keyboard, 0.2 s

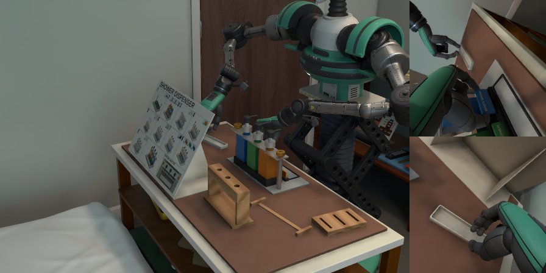R 19 749 1799, 0 100 0, -77 0 -64, 14, tips 15 33 124, 24 61 125, 6 61 125, -10 40 66, -22 39 60. L 182 747 1602, -46 85 -24, 48 1 -88, 31, tips 14 -15 124, 15 -78 125, 6 -45 63, -10 -43 56, -22 -42 51. Base. Camera 1627, 0 40 92, 100 1 0

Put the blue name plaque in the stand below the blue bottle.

R> x1 L> f5 i1 l1 x15
